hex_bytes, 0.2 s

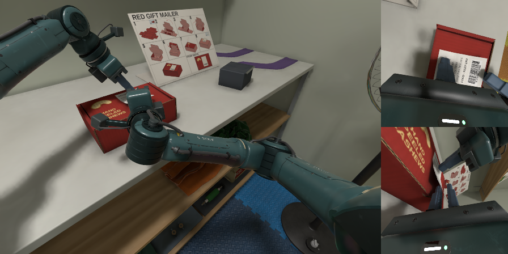R -131 228 415, -28 12 95, -8 -99 10, 14. L -189 238 498, 34 88 34, 66 3 -75, 0. Base. Head -20 38. Camera 333, 0 62 79, 100 0 0

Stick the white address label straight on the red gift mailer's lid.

7F08027C1800800800DEF800800800800800800FF7800800800800800
